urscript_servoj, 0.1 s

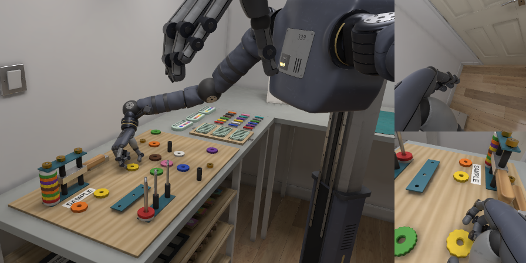R joints 24 35 -11 51 84 -76 -55, 501 -350 876, -29 37 -88, 79 62 0, 37, tips 15 11 112, 15 82 114, 6 44 74, -10 40 66, -22 39 59. L joints 70 74 -30 107 79 -98 25, 480 414 1362, 0 0 -100, -100 0 0, 96, tips 15 12 123, 21 -106 124, 4 -106 125, -13 -107 122, -28 -104 102. Torso joints 870. Camera 623 767 1423, -29 -89 -35, -96 29 4
servoj([0.4157, 0.6108, -0.1852, 0.8941, 1.4675, -1.3343, -0.9518]) # right
rq_move(157) # right
set_thumb([0.015, 0.011, 0.112]) # right
set_index([0.015, 0.082, 0.114]) # right
set_middle([0.006, 0.044, 0.074]) # right
set_ring([-0.010, 0.040, 0.066]) # right
set_little([-0.022, 0.039, 0.059]) # right
servoj([1.2274, 1.2978, -0.5247, 1.8722, 1.3745, -1.7073, 0.4326]) # left
rq_move(0) # left
set_thumb([0.015, 0.012, 0.123]) # left
set_index([0.021, -0.106, 0.124]) # left
set_middle([0.004, -0.106, 0.125]) # left
set_ring([-0.013, -0.107, 0.122]) # left
set_little([-0.028, -0.104, 0.102]) # left
set_torso([0.870])

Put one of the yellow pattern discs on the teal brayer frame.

servoj([0.4333, 0.5917, -0.1906, 0.8310, 1.4623, -1.3224, -0.9967]) # right
rq_move(158) # right
set_thumb([0.015, 0.011, 0.113]) # right
set_index([0.015, 0.083, 0.114]) # right
set_little([-0.021, 0.039, 0.059]) # right
